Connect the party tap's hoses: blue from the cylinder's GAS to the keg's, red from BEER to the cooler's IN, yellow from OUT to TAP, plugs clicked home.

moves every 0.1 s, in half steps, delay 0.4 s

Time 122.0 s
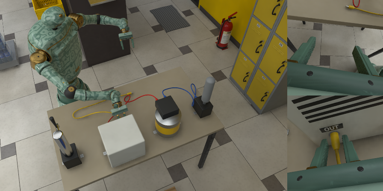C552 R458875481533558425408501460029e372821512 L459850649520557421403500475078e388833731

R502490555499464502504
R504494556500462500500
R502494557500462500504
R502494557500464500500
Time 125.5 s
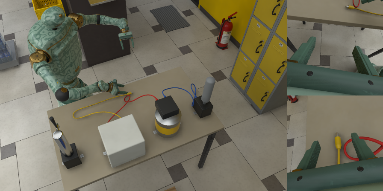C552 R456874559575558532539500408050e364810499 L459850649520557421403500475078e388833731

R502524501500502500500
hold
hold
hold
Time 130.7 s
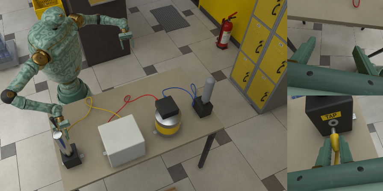C552 R362873450533559426408500460016e288795484 L459850649520557421403500475078e388833731

R508498479
R508498479
R509498476
R510498474
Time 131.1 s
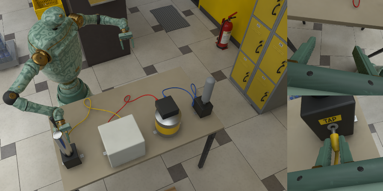C552 R365876445532559426408500461016e291797483 L459850649520557421403500475078e388833731

R511498470
hold
hold
R504498487
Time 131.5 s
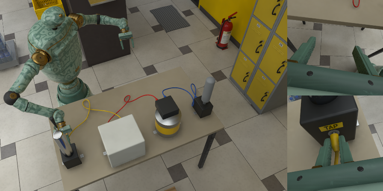C552 R366876441532560426408500460016e292798483 L459850650520557421403500475078e388833731

R499498496
R498498501
R496498507
R496498507
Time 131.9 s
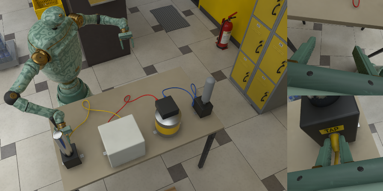C552 R367876440532561427408500460016e293798483 L459850650520557420403500475078e388833731

hold
hold
R496498507500502500513
hold
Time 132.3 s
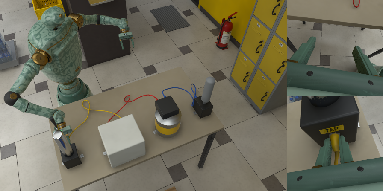C552 R367876440532559426408500460016e293798483 L459850649520557421403500475078e388833731

hold
hold
R498494508
R491478522
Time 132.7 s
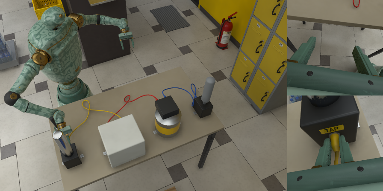C552 R367876441532559426408500461029e293798483 L459850649520557421403500475078e388833731

R480462534498496499505
R468452538498492499500
R454448536499486502513
R438446532499480502500
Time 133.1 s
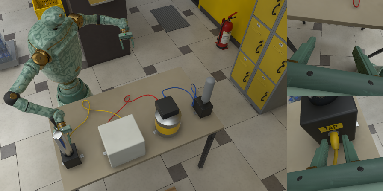C552 R366875442532559426408500461029e292797483 L459850649520557421403500475078e388833731

R429444527500474500511
R425444526500472500500
R435450522500476500507e433432572
R449462518500480500500e448452564
